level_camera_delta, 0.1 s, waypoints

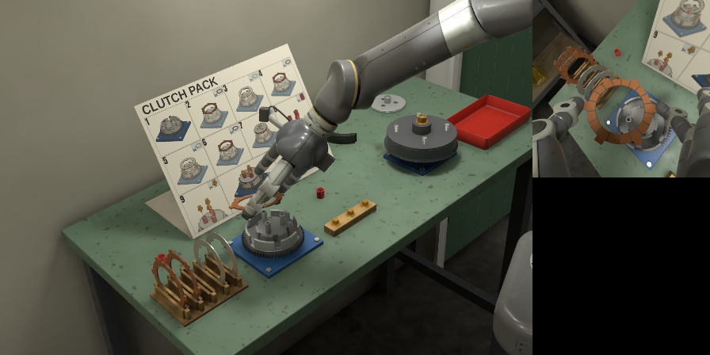R -68 760 1091, -65 75 -12, 17 29 94, 107, tips 0 -68 176, 30 113 166, 0 63 178, -30 113 166. Base. Camera 897, -4 55 84, 100 7 0

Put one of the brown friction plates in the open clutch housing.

R509506505509490504486t500503500i500500500m500495500r500500500 B500500500
